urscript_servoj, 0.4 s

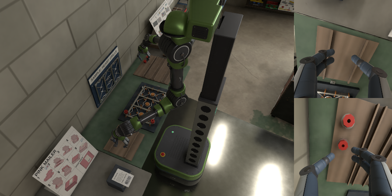R joints 26 21 50 34 -47 118, 567 -408 862, -5 -1 -100, -95 -30 6, 41, tips 0 -30 146, 12 29 147, -12 29 146. L joints 51 -12 91 33 -52 125, 334 458 879, 0 0 -100, 99 17 0, 41, tips 0 30 145, 12 -29 147, -12 -29 147. Torso joints 833. Base. Camera -174 1029 2211, 29 -58 -76, -91 -42 -4
servoj([0.4467, 0.3615, 0.8663, 0.5999, -0.8269, 2.0646]) # right
rq_move(171) # right
set_thumb([0.000, -0.030, 0.146]) # right
set_index([0.012, 0.029, 0.147]) # right
set_middle([-0.012, 0.029, 0.146]) # right
servoj([0.8900, -0.2051, 1.5904, 0.5722, -0.9018, 2.1744]) # left
rq_move(171) # left
set_thumb([0.000, 0.030, 0.145]) # left
set_index([0.012, -0.029, 0.147]) # left
set_middle([-0.012, -0.029, 0.147]) # left
set_torso([0.833])
set_base([0.000, 0.000, 0.0000])

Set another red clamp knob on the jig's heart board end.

servoj([0.4683, 0.4101, 0.7631, 0.6252, -0.7818, 2.0163]) # right
set_index([0.012, 0.030, 0.146]) # right
set_middle([-0.012, 0.029, 0.147]) # right
servoj([0.8895, -0.2054, 1.5907, 0.5714, -0.9015, 2.1750]) # left
set_thumb([0.000, 0.029, 0.145]) # left
set_index([0.012, -0.028, 0.147]) # left
set_base([0.000, 0.000, 0.0002])
